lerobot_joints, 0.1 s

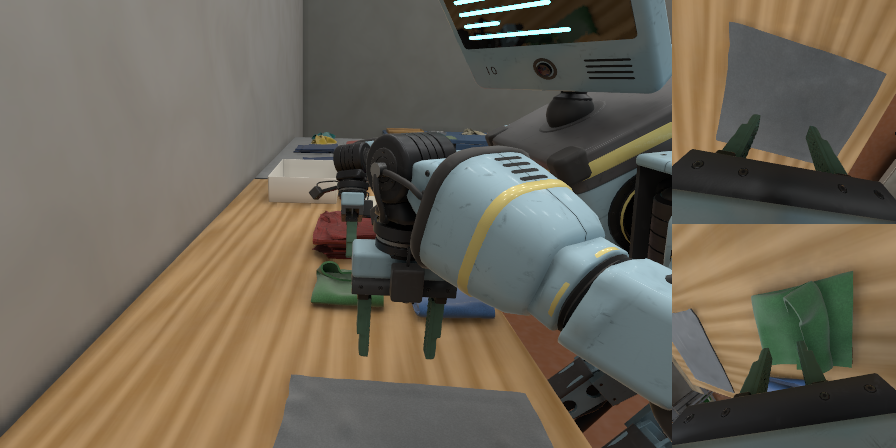R joints 101 48 -66 112 -86 81 -119, 481 -146 90, 0 43 -90, 0 -90 -43, 36. L joints 113 65 -66 121 96 -105 -34, 430 310 152, 1 -1 -100, -100 0 -1, 65. Torso joints 352. Base. Camera 493 764 441, 2 -95 -30, -100 -3 2
{"right_j1.pos": 101.3, "right_j2.pos": 48.0, "right_j3.pos": -66.2, "right_j4.pos": 112.1, "right_j5.pos": -86.5, "right_j6.pos": 81.0, "right_j7.pos": -119.1, "right_grip.pos": 32, "left_j1.pos": 113.3, "left_j2.pos": 64.5, "left_j3.pos": -66.4, "left_j4.pos": 121.0, "left_j5.pos": 95.7, "left_j6.pos": -105.4, "left_j7.pos": -33.6, "left_grip.pos": 59, "t1.pos": 352.0, "forward.pos": 0.0, "left.pos": 0.0, "turn_left.pos": 0.0}

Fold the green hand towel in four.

{"right_j1.pos": 106.5, "right_j2.pos": 40.2, "right_j3.pos": -70.1, "right_j4.pos": 110.7, "right_j5.pos": -90.7, "right_j6.pos": 88.4, "right_j7.pos": -111.5, "right_grip.pos": 32, "left_j1.pos": 113.3, "left_j2.pos": 64.6, "left_j3.pos": -66.4, "left_j4.pos": 121.0, "left_j5.pos": 95.7, "left_j6.pos": -105.4, "left_j7.pos": -33.6, "left_grip.pos": 59, "t1.pos": 352.0, "forward.pos": -0.2, "left.pos": 0.1, "turn_left.pos": 0.0}
